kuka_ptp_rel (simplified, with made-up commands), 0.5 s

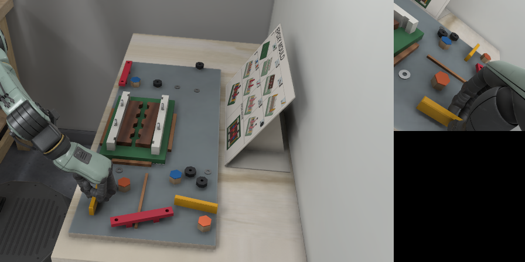R joints 55 15 78 29 -70 -54, 480 -391 51, 0 0 -100, 100 -10 0, 7, tips 19 41 149, 31 67 151, 8 68 150, -13 48 77. Torso joints 825. Base. Camera 681 -1146 892, 4 77 -64, 100 0 7

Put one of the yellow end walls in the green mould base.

PTP_REL {A1 -0.22, A2 0.06, A3 8.69, A4 -0.90, A5 -8.22, A6 3.82}
GRIP(0.0)
SET_middle({middle_x -0.4, middle_y -1.1, middle_z -0.6})
SET_ring({ring_x 0.0, ring_y 0.6, ring_z -3.8})
